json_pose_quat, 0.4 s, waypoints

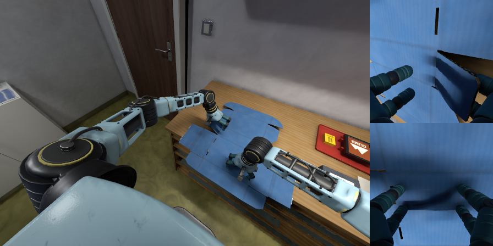R 441 -46 836, 11 0 -99, 0 100 0, 75, tips 19 -46 132, 19 46 131, -19 47 131, -19 -47 131. L 601 124 866, 12 -49 -86, 4 87 -49, 47, tips 19 32 116, 19 -31 115, -19 -31 115, -19 32 115. Base. Camera 115 46 1425, 54 36 -76, 56 -83 0
{"right": {"position": [0.441, -0.046, 0.836], "rotation": [0.054, 0.001, 0.999, -0.001], "gripper": 0.075, "thumb": [0.019, -0.046, 0.132], "index": [0.019, 0.046, 0.131], "middle": [-0.019, 0.047, 0.131], "ring": [-0.019, -0.047, 0.131]}, "left": {"position": [0.601, 0.124, 0.866], "rotation": [0.061, 0.002, 0.965, -0.253], "gripper": 0.047, "thumb": [0.019, 0.032, 0.116], "index": [0.019, -0.031, 0.115], "middle": [-0.019, -0.031, 0.115], "ring": [-0.019, 0.032, 0.115]}, "base": [0.000, 0.000, 0.000]}

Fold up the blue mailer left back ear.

{"right": {"position": [0.442, -0.048, 0.824], "rotation": [-0.003, 0.002, 1.000, -0.003], "gripper": 0.076, "thumb": [0.019, -0.048, 0.131], "index": [0.019, 0.044, 0.131], "middle": [-0.019, 0.045, 0.132], "ring": [-0.019, -0.042, 0.131]}, "left": {"position": [0.603, 0.061, 0.867], "rotation": [0.068, 0.003, 0.990, -0.126], "thumb": [0.019, 0.032, 0.115], "index": [0.019, -0.032, 0.115], "middle": [-0.019, -0.032, 0.115]}, "base": [-0.001, 0.000, 0.001]}
